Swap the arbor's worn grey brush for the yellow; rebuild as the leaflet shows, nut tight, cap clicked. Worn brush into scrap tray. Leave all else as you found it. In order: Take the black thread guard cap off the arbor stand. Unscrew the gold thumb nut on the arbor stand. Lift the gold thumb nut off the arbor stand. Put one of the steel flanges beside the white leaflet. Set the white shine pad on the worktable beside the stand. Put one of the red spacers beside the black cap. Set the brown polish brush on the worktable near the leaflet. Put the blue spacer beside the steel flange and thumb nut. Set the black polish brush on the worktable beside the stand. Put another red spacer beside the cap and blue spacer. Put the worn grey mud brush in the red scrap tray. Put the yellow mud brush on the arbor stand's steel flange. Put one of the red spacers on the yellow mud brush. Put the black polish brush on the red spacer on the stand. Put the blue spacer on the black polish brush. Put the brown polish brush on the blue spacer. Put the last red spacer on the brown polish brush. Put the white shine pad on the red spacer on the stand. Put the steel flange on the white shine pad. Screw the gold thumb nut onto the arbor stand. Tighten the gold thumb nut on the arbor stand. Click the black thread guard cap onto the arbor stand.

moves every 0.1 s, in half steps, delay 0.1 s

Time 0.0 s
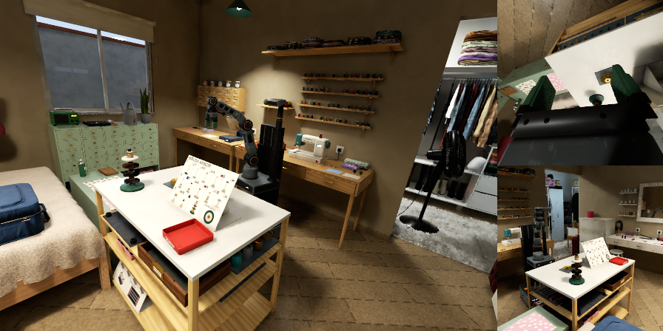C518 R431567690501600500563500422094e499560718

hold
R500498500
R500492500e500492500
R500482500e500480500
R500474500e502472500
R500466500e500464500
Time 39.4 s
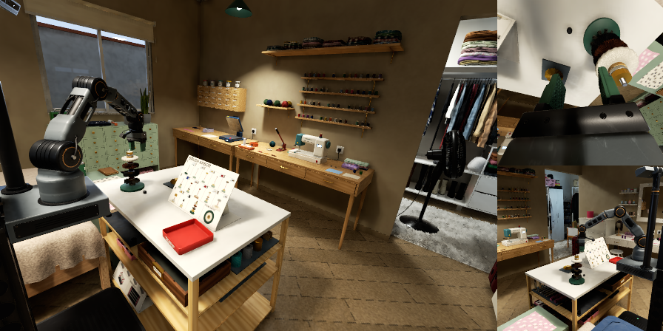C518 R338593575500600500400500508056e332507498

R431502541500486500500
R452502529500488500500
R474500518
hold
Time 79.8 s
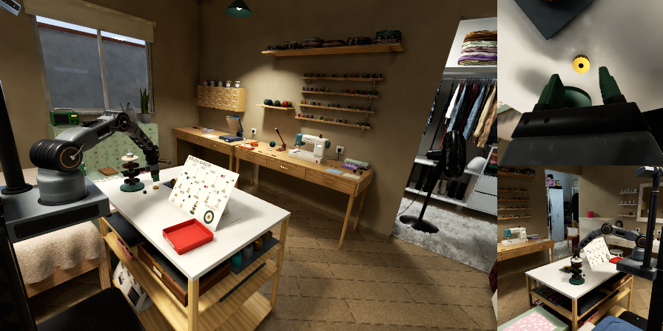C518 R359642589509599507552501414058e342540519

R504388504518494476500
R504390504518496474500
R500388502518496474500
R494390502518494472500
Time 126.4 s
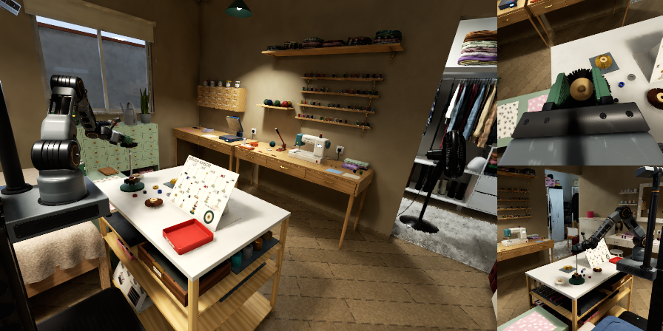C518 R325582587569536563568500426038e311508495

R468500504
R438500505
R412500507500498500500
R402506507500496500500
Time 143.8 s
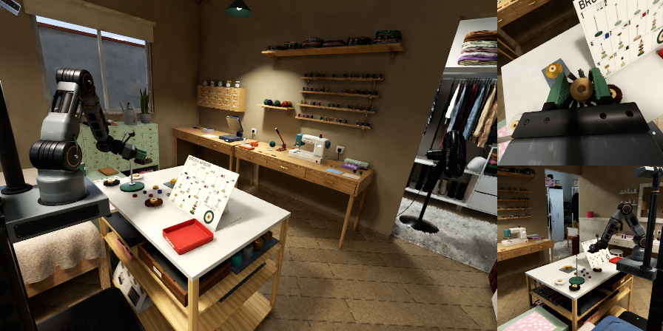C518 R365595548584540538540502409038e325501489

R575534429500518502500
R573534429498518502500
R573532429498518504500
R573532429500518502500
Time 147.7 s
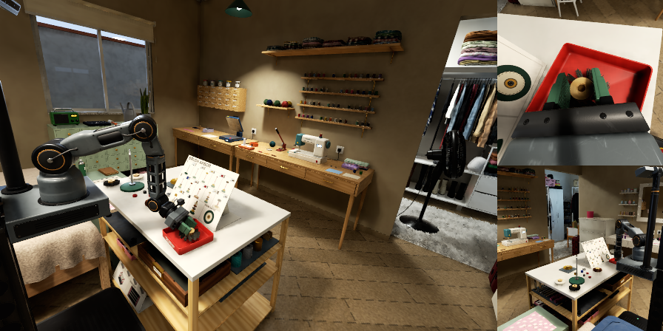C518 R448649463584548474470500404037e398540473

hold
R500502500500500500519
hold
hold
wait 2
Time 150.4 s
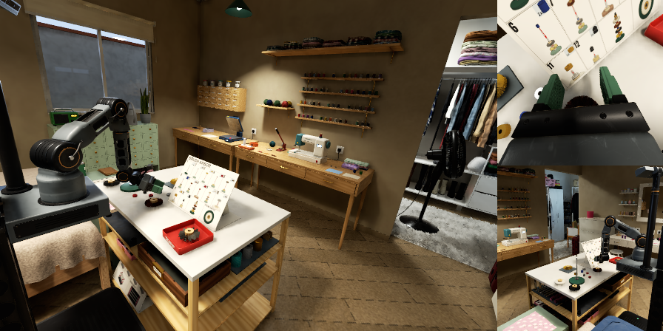C518 R390633534588542523524502403060e345527512

R437492591502478498500
R445496595500478498500
R461500602500478496500
R475504606502476496500
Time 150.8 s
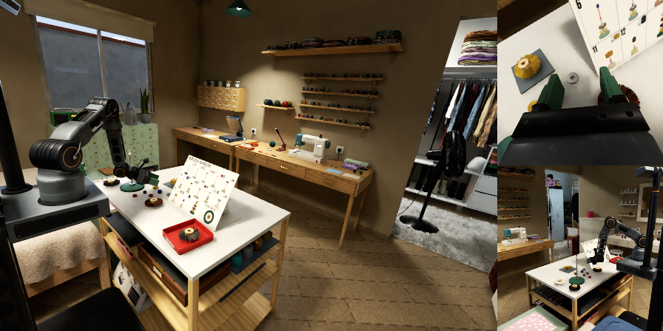C518 R377631555584540537539501408060e334528515

R491510608502476498500
R507514608500478498500
R521520606500478498500
R529522604502478498500
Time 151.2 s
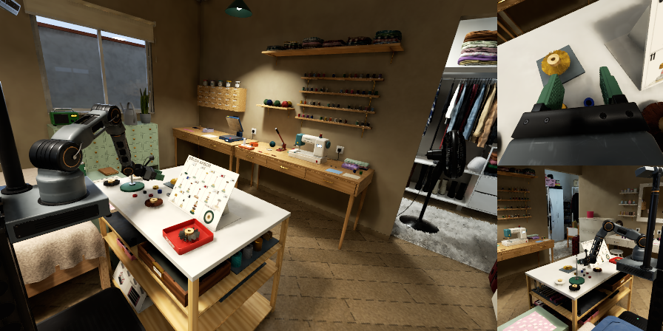C518 R376634580577538550554501416060e333536519

R531522602502480498500
R531522598500480498500
R527518580500482498500
R521512558502488498500
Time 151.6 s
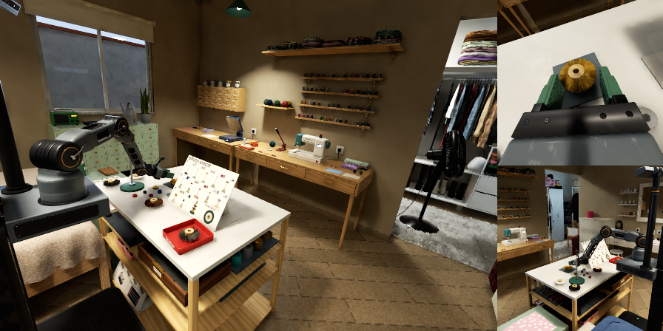C518 R382639602570537562566500425060e339549522

R514506532502492498500
R508504510500496500500
R504502500
hold
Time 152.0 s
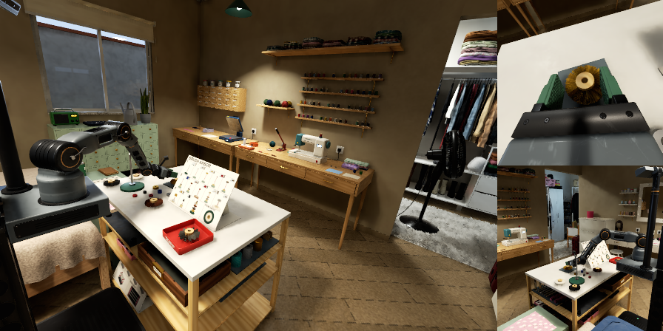C518 R384640608567536565570500428060e341556523

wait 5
R500500498
hold
hold
hold
R516516512
R530532522
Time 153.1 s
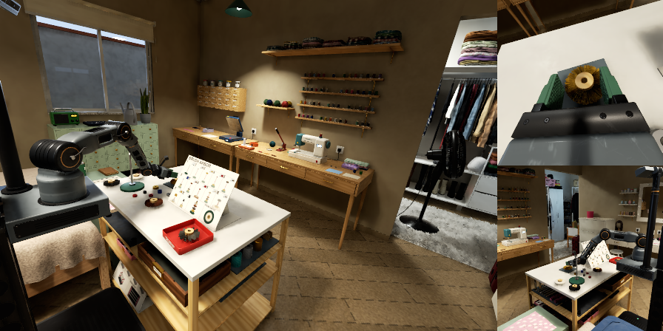C518 R384640608567536565570500428060e342556523

R530538522
R520532516
R510520508
hold
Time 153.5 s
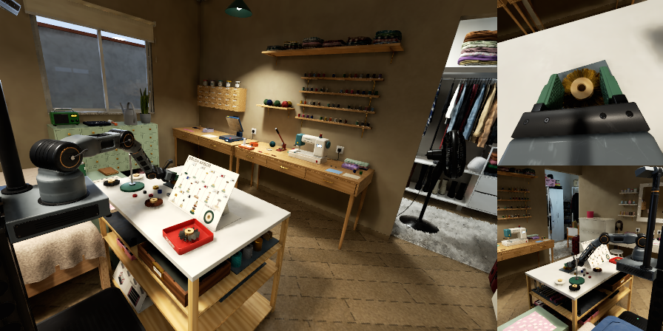C518 R390647612567536565570500428060e345567524

hold
R500498500500500500460
R500500500500500500460
R500500500500500500460
hold
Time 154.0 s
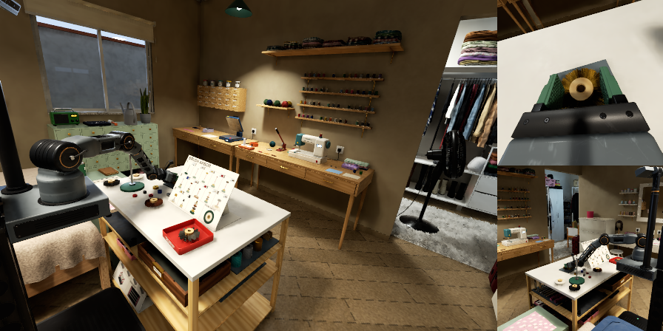C518 R390648612567536565570500428060e345568524

hold
R500500500500500500460
R500500500500500500460
R500500500500500500490
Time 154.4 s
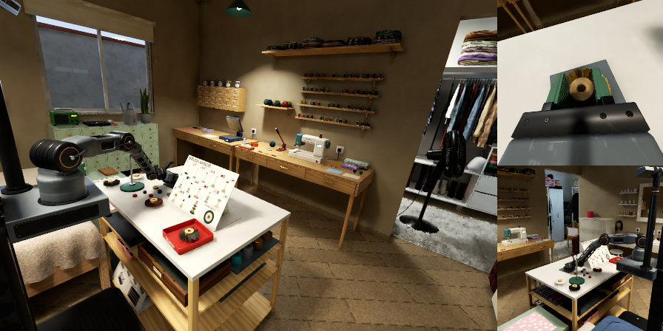C518 R390648613567536565570500428039e345568524

R500500500500500500490
R500500500500500500490
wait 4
R498468498
R494438496
R478420486
R460418473
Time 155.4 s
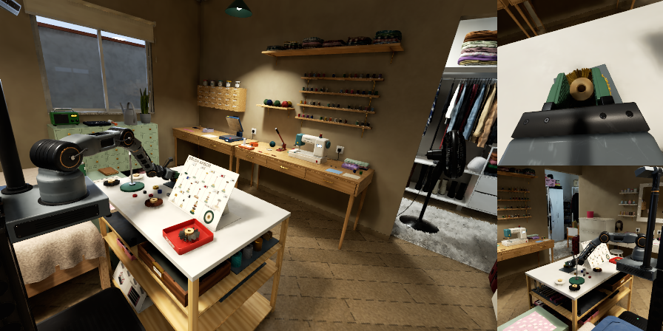C518 R390641612567536565570500428039e344561523

R448418467500502500500
R444422465
R444424465
R442424463500502500500
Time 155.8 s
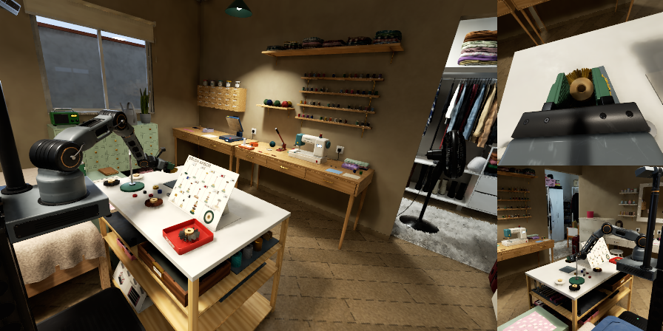C518 R379624606567536565570500428039e338540520

R442424463
R442424463
R442424463
R442424463500502500500
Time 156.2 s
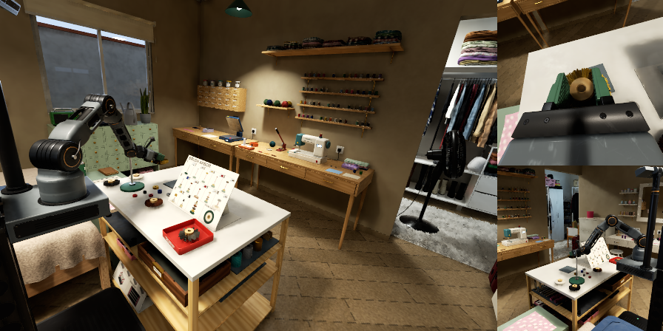C518 R366607597567536565569500428039e331523512

R440426465
R436430467
R426438471500502500500
R416448477
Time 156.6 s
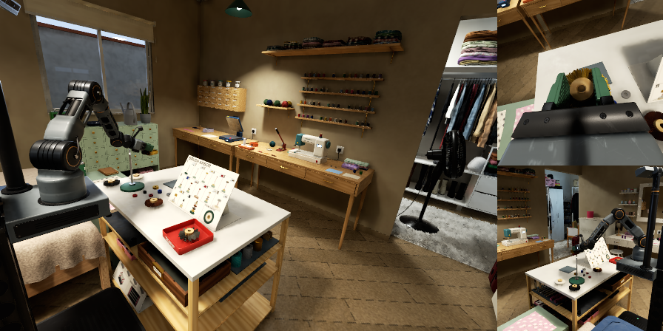C518 R352591590568536564569500427039e324510500

R408464487
R406478495
R420492501500502500500
R440502503
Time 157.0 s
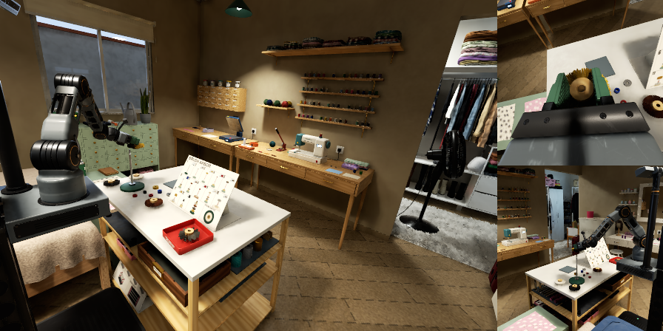C518 R333582586568536564568500427039e315506495

R468504504
hold
hold
hold
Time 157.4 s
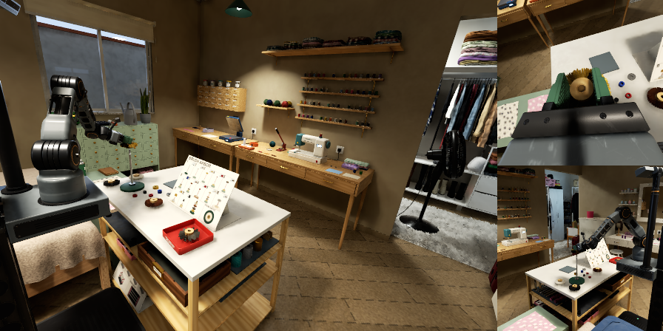C518 R324582587569536563568500426039e311508496

R500504500
R500510500
R500518500
R500526500
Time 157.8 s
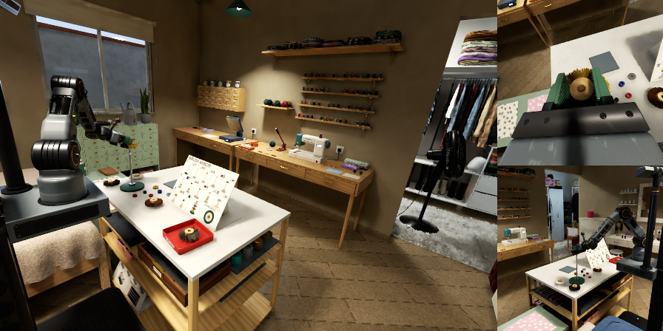C518 R325584587569536563568500426039e311509496

R500534500
R500544500
R500548500
R500554500
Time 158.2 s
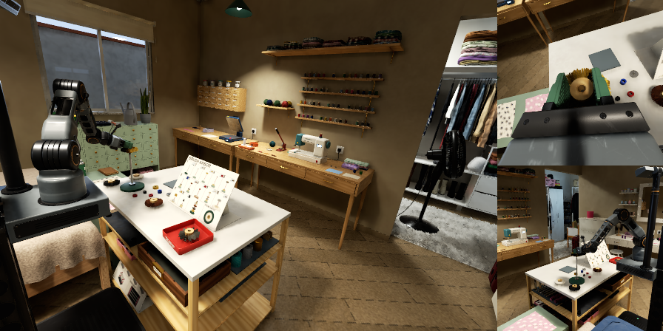C518 R325591587569536563567500426039e310512500

R500568500
R500582500
R500592500
R500594500
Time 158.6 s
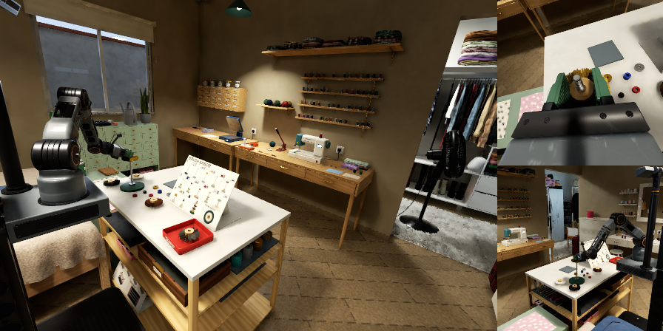C518 R325606587569536563567500426039e307521507

R500594500
R500592500
R500590500
R500582500
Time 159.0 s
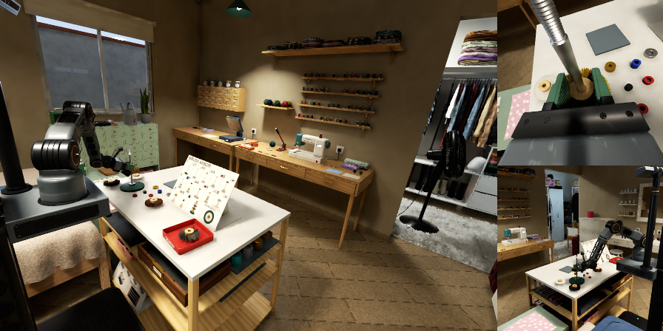C518 R325628587569536563567500426039e304537515

R500562500
R500538500
R500516500
hold
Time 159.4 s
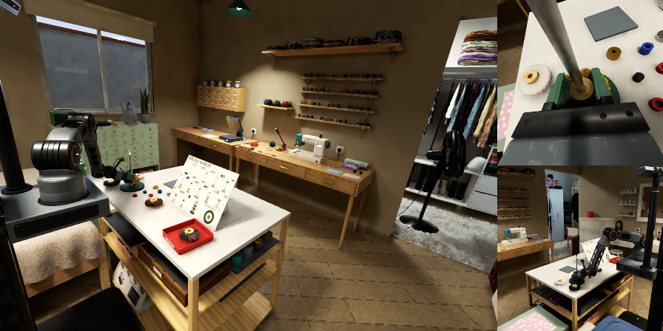C518 R325642587569536563567500426039e303548518

hold
R500502500500500500518
hold
hold
hold
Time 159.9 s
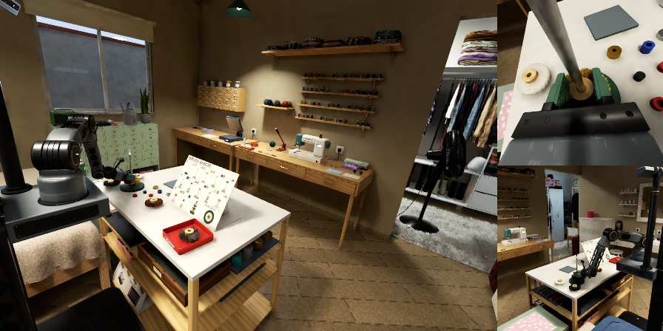C518 R325642587569536563568500426044e303549519

hold
hold
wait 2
R486474484
R472450468500500500492
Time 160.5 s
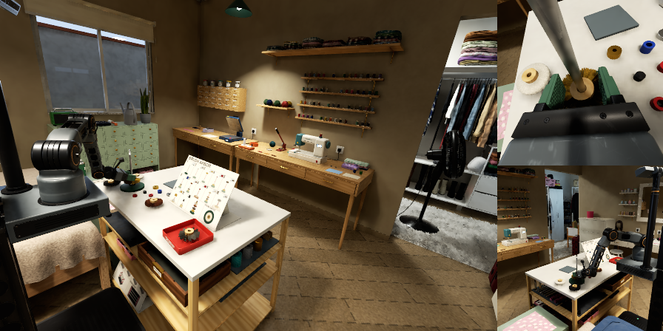C518 R325642587569536563568500426057e303549519

R467442444500500502500
R473452426498500502500
R501472418498500502500
R535494420496500502500
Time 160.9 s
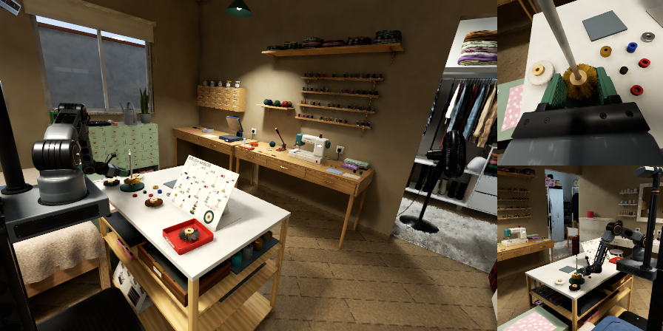C518 R318631576568537563568500427049e298535512

R567518441
R588536463498500502500
R594546475
R594546479498500502500
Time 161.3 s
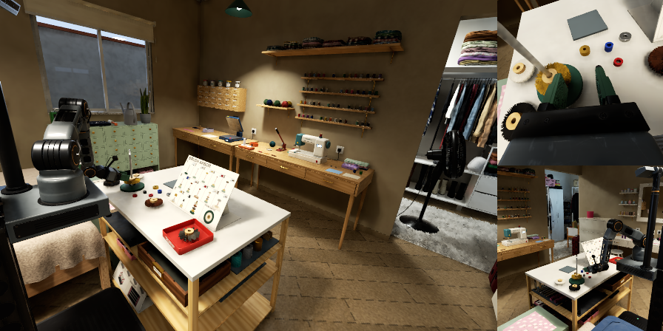C518 R331634562567539563568500427049e304532512

R592546483
R590544483498500502500
R574536487
R554526491
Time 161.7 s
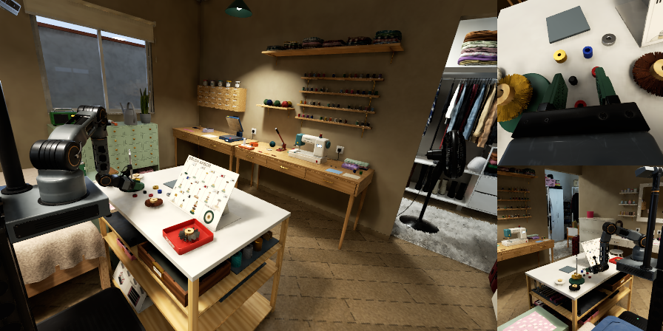C518 R351644558566541562569500427049e319539519

R528514494
R510504498
hold
hold
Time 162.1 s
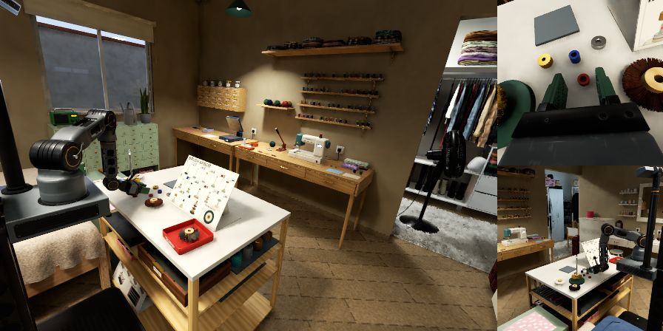C518 R359648557566541562569500427049e326543521

hold
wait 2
R516516512
R530530524
R530536524
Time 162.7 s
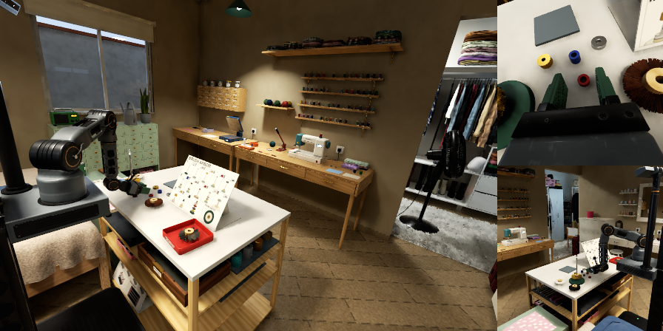C518 R360649558566541563569500427049e327544522

R518532518
R508518508
hold
hold
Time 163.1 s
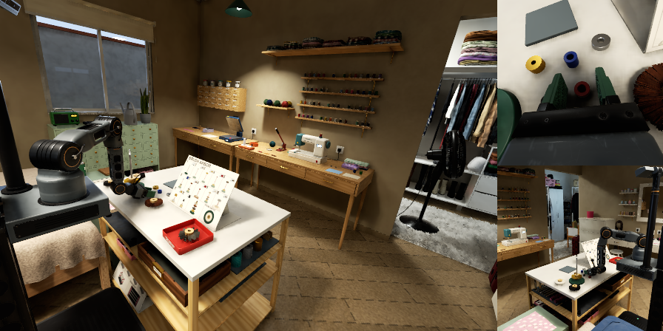C518 R365656562567541562568500427049e331551523

R500500500500500500460
R500500500500500500460
R500500500500500500460
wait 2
R500500500500500500460
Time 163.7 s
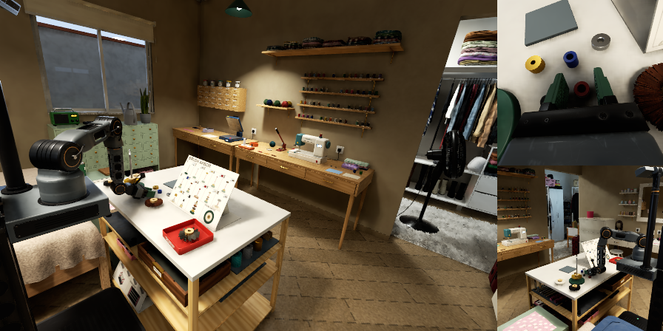C518 R365656562566541562568500427040e331551523

hold
hold
hold
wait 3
R500468500
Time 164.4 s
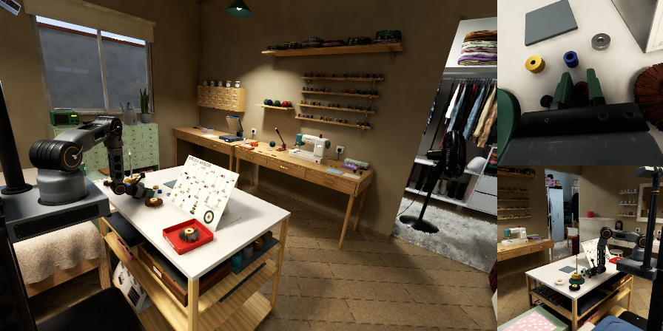C518 R365656562566541562568500427024e331551523

R498436502
R490414506
R480406512
R472404518
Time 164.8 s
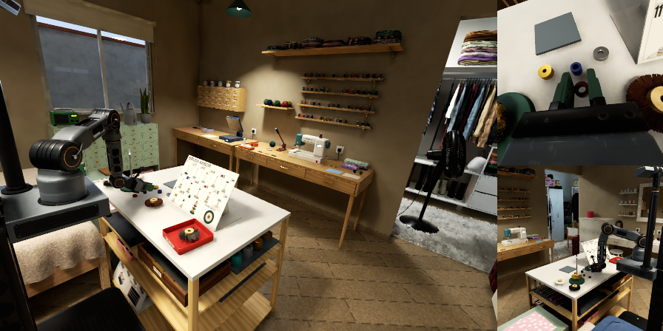C518 R364644562566541563569500427024e330539520

R470404518
R470404518
R472404520
R472404520
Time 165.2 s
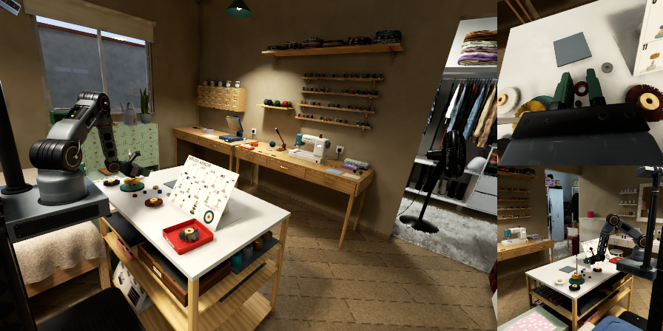C518 R357622566566541562569500427024e325520510

R470404520
R464406522500502500500
R460410525
R448422533
